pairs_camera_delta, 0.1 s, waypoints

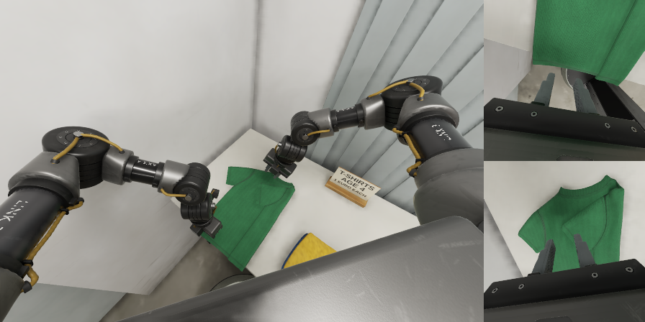R 124 47 774, -17 42 89, 79 60 -13, 34. L -119 247 663, 0 61 79, 82 46 -35, 34. Base. Head -15 52. Camera 778, 0 -61 -79

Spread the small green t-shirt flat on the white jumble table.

R: position x=-3 y=-1 z=+0 rotation rx=+0.1 ry=-0.1 rz=+0.1 | L: position x=-2 y=+1 z=+0 rotation rx=+0.4 ry=-0.2 rz=+0.1 | base forward=+0 left=+0 turn_left=+9.7 | head pan=+0.3 tilt=+0.2
